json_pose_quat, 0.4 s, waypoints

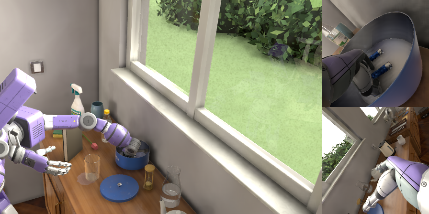R 451 -24 431, 30 91 -28, 91 -37 -21, 96, tips 15 -12 123, 21 106 124, 4 106 125, -13 107 122. L 450 595 0, -7 -5 -100, 62 -79 0, 16, tips 16 -25 106, 17 -69 107, 6 -43 75, -10 -40 66. Camera 1173 -883 1222, -31 84 -45, 92 38 8
{"right": {"position": [0.451, -0.024, 0.431], "rotation": [0.403, -0.698, -0.393, -0.443], "gripper": 0.096, "thumb": [0.015, -0.012, 0.123], "index": [0.021, 0.106, 0.124], "middle": [0.004, 0.106, 0.125], "ring": [-0.013, 0.107, 0.122]}, "left": {"position": [0.450, 0.595, 0.000], "rotation": [0.013, 0.944, 0.328, -0.040], "gripper": 0.016, "thumb": [0.016, -0.025, 0.106], "index": [0.017, -0.069, 0.107], "middle": [0.006, -0.043, 0.075], "ring": [-0.010, -0.040, 0.066]}}

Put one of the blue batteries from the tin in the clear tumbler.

{"right": {"position": [0.451, -0.023, 0.431]}, "left": {"position": [0.451, 0.594, -0.001], "rotation": [0.014, 0.944, 0.327, -0.040], "gripper": 0.009, "thumb": [0.018, -0.030, 0.106], "index": [0.017, -0.065, 0.107]}}
